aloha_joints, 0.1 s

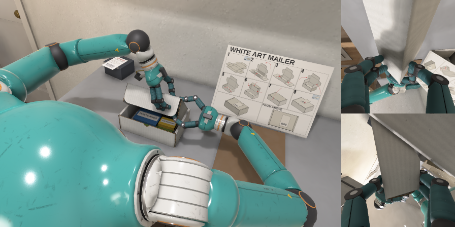R joints 43 59 -36 97 -26 49 -42, 471 -93 945, 8 100 -2, -80 5 -60, 49, tips 0 -37 145, 12 30 146, -12 30 145. L joints 89 38 -52 105 -99 81 79, 462 -56 979, 11 -44 -89, 99 -1 13, 49, tips 0 32 145, 12 -39 147, -12 -31 146. Torso joints 445. Base. Camera -157 -288 1503, 70 25 -67, 38 -92 5
[1.557, 0.672, -0.905, 1.839, -1.736, 1.416, 1.386, 0.39, 0.000, 0.032, 0.145, 0.012, -0.039, 0.147, -0.012, -0.031, 0.146, 0.751, 1.022, -0.631, 1.695, -0.457, 0.856, -0.731, 0.39, 0.000, -0.037, 0.145, 0.012, 0.030, 0.146, -0.012, 0.030, 0.145, 0.445, 0.000, 0.000, 0.000]

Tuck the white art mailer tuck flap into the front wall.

[1.564, 0.668, -0.903, 1.831, -1.726, 1.425, 1.385, 0.26, 0.000, 0.027, 0.144, 0.012, -0.033, 0.146, -0.012, -0.027, 0.145, 0.757, 1.027, -0.637, 1.695, -0.460, 0.860, -0.723, 0.28, 0.000, -0.026, 0.143, 0.012, 0.023, 0.145, -0.012, 0.024, 0.145, 0.445, 0.000, 0.000, 0.000]
